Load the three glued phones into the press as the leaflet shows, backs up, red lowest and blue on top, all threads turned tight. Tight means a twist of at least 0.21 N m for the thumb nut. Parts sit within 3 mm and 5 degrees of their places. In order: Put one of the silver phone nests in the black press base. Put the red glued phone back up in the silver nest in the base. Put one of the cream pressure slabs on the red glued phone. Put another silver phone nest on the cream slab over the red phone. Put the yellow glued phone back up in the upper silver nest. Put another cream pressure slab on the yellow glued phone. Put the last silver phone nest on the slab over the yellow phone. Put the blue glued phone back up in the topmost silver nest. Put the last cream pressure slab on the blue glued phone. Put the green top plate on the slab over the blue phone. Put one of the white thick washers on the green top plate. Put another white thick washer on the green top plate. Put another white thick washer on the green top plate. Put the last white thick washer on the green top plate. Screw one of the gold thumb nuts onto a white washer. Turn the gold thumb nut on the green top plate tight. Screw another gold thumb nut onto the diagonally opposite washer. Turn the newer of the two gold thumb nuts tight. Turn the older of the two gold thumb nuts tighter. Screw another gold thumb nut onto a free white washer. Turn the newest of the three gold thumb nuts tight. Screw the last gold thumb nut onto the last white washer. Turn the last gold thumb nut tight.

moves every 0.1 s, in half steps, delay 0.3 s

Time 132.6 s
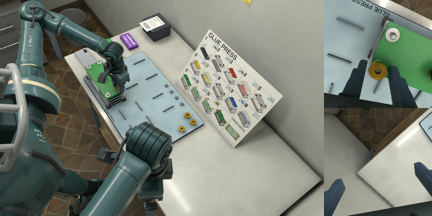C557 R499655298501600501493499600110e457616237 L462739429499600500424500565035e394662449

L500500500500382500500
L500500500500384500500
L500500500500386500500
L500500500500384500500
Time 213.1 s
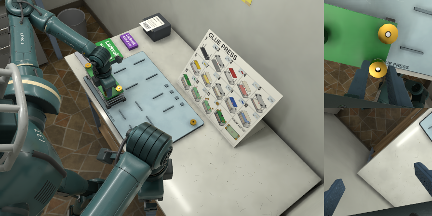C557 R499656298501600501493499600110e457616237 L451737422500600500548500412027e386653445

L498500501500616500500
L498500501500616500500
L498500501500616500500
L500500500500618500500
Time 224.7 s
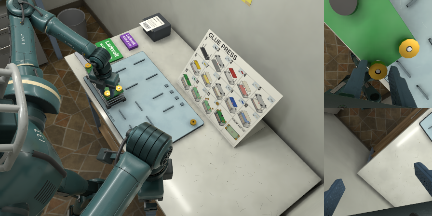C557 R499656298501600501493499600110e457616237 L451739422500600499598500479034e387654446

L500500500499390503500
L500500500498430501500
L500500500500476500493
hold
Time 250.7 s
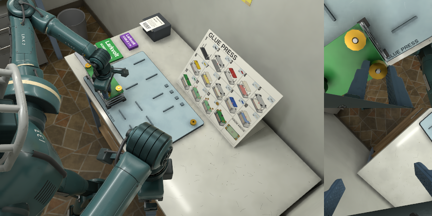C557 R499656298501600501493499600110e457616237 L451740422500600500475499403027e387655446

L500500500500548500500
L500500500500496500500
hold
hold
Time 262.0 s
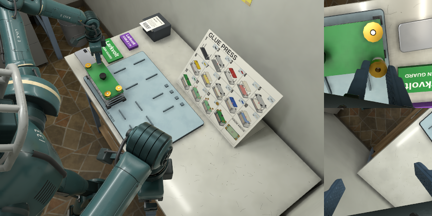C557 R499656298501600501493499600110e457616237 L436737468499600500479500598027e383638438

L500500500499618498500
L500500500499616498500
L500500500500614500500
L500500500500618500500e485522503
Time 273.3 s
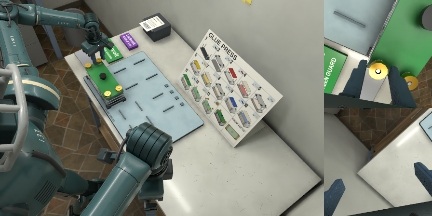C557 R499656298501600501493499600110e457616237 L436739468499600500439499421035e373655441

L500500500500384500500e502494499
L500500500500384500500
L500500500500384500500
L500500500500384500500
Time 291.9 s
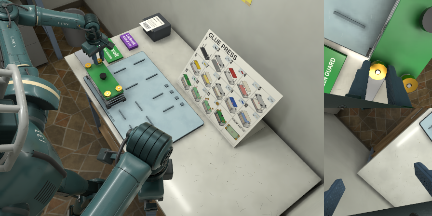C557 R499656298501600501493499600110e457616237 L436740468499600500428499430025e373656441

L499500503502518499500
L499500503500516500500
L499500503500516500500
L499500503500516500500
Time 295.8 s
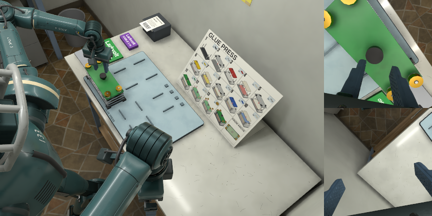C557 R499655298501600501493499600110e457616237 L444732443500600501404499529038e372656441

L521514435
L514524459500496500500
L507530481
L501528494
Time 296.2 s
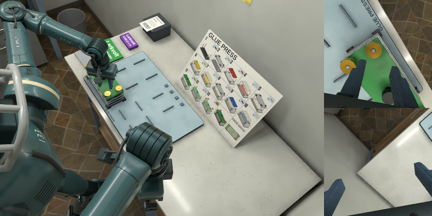C557 R499656298501600501493499600110e457616237 L450733425500600500403500523038e379659445

L499518498
L500508500
hold
hold
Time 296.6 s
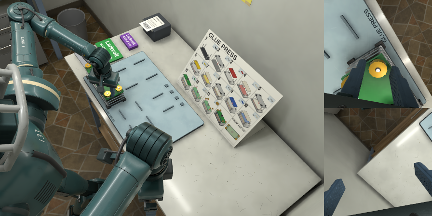C557 R499656298501600501493499600110e457616237 L451739421500600500402500522038e384662447

hold
L500500500500500500493
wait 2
L500500500500500500493
hold
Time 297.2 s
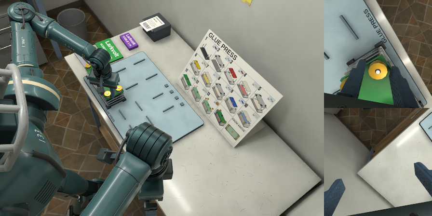C557 R499656298501600501493499600110e457616237 L451740421500600500402500522036e384662447

L500500500500500500493
hold
L500500500500500500493
L500500500500512500504
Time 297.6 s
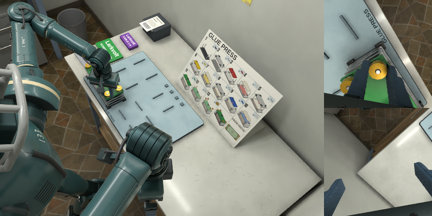C557 R499656298501600501493499600110e457616237 L451740421500600500402500522027e384662447

L500500500500532500500
L500500500500546500500
L500500500500550500500
L500500500500540500500e494506502
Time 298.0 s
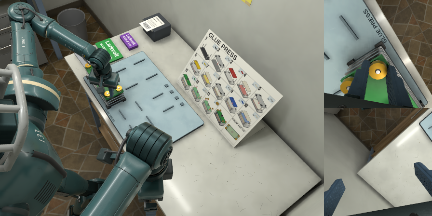C557 R499656298501600501493499600110e457616237 L451740421500600500404500528026e384662447

hold
L500500500500508500500
hold
hold
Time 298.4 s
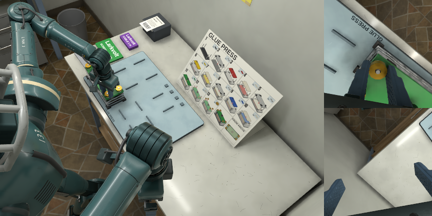C557 R499656298501600501493499600110e457616237 L451740421500600500416500555026e384662447

L500500500500502500510
L500500500500502500509
hold
hold
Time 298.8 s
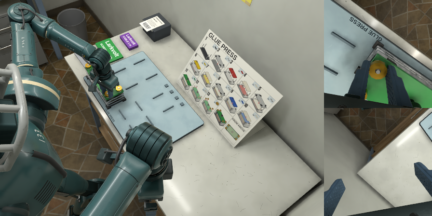C557 R499656298501600501493499600110e457616237 L451740422500600500418500557026e384663447

L500494500
L500484500
L498464501
L497442502
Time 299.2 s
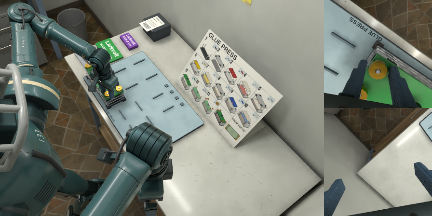C557 R499656298501600501493499600110e457616237 L451740421500600500418500557035e384663447

L491422508500500500540
L480408516500500500540
L466406525500498500540
L454410536500500500540
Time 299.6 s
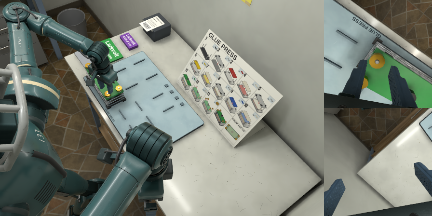C557 R499656298501600501493499600110e457616237 L451730422500600500418500558035e381661446

L452420540498500501540
L456432535498500501540e458496473
L467450527501500502537
L478468517
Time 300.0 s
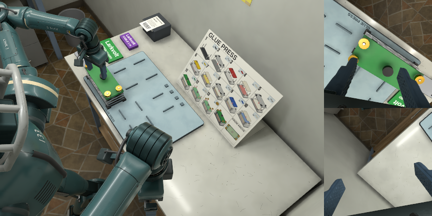C557 R499656298501600501493499600110e457616237 L443710429501600500418500557068e370657440

L490482509
hold
hold
L500502500
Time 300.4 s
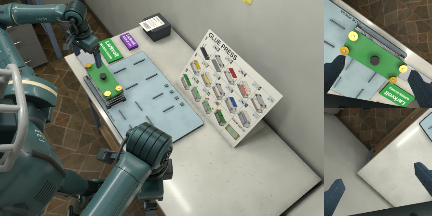C557 R499656298501600501493499600110e457616237 L436700434500600500418500557104e362656436

hold
hold
hold
hold
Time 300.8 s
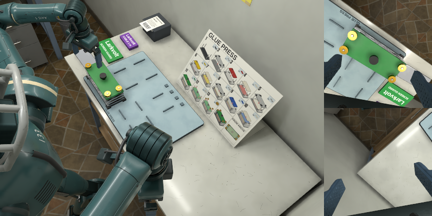C557 R499656298501600501493499600110e457616237 L436700434499600500418499557109e362656435

hold
hold
hold
hold
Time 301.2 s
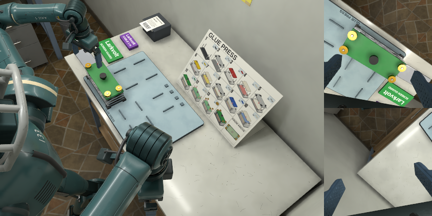C557 R499656298501600501493499600110e457616237 L436700434499600500418499557109e362656435

hold
hold
hold
hold
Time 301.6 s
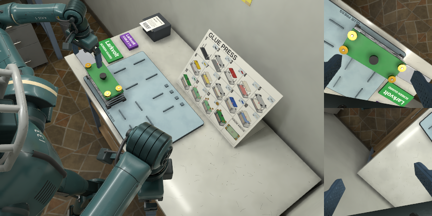C557 R499656298501600501493499600110e457616237 L436700434499600500418499557109e362656435

done
